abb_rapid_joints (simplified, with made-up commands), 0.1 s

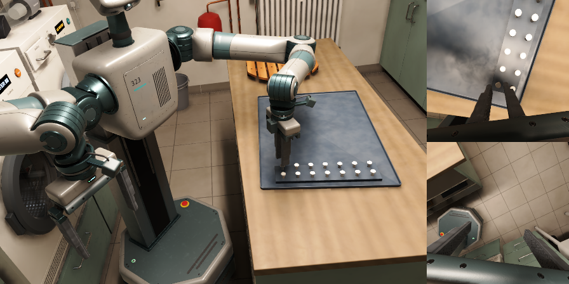R joints -4 113 17 124 -64 88 -143, 403 -453 242, 0 0 -100, 0 -100 0, 128. L joints 81 29 -80 111 -95 98 133, 544 97 62, 0 1 -100, 79 -61 -1, 28. Torso joints 667. Base. Camera 901 -672 791, -51 62 -60, 82 56 -12
T_ROB_R: MoveAbsJ [-3.8,112.7,17.0,123.6,-64.3,87.5,-142.7], v10, fine, tool0;
T_ROB_R: g_MoveTo 128.0;
T_ROB_L: MoveAbsJ [81.4,29.4,-80.2,111.3,-95.1,98.2,133.2], v10, fine, tool0;
T_ROB_L: g_MoveTo 27.5;
Set_torso [666.5];
Set_base [0.0,0.0,0.0];

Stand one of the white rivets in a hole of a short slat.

T_ROB_L: MoveAbsJ [80.9,29.4,-80.2,111.3,-95.8,97.5,133.1], v50, fine, tool0;
Set_base [0.0,0.1,0.0];
